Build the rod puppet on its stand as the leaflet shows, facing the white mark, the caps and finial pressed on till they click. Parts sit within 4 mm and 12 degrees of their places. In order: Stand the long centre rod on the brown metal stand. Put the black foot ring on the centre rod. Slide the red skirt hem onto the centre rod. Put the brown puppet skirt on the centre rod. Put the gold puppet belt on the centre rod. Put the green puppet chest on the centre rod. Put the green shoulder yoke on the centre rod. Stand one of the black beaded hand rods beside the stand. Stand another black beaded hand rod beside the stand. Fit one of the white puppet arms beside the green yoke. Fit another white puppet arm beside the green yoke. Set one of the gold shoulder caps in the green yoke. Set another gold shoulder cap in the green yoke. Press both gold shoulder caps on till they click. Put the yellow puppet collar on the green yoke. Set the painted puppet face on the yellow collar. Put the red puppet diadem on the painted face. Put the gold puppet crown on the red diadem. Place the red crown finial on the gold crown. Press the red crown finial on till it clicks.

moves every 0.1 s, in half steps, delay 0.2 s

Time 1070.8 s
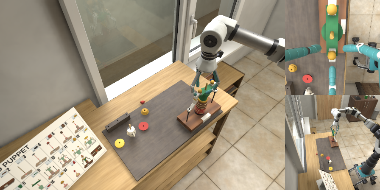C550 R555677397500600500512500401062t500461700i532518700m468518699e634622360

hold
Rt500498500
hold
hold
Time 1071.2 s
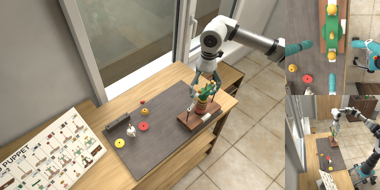C550 R555677397500600500512500401088t500449700i544525700m456525699e634622360

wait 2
R501484496
R501466496
R502448504500492500500
R506440516500480500500
R514448530500460500500
R517464540500444500500
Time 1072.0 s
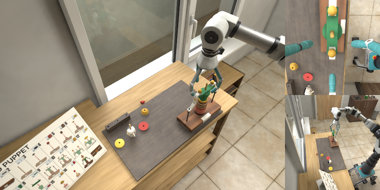C550 R555672398500600500514500401088t500449700i544525700m456525699e633621360

R519480544500436500500
R519492541500436500500
R516502534500448500500
R512510525500464500500
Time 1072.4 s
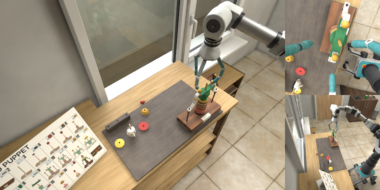C550 R558666405500600500546500411088t500449700i544525700m456525699e631619361

R509514515501478498500
R504510508503490499500
hold
hold
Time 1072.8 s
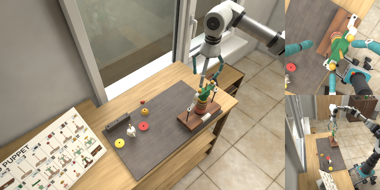C550 R560668409500600500560500420088t500449700i544525700m456525699e631620361

R501496496500500500500
hold
R499498497
R499510497
R499522497
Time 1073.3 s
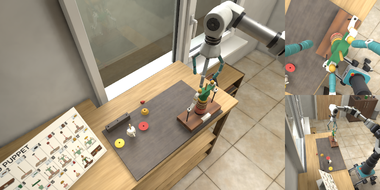C550 R560669409500600500560500420088t500449700i544525700m456525699e631620361

R499524497
R499520497
R499518497
R501522496
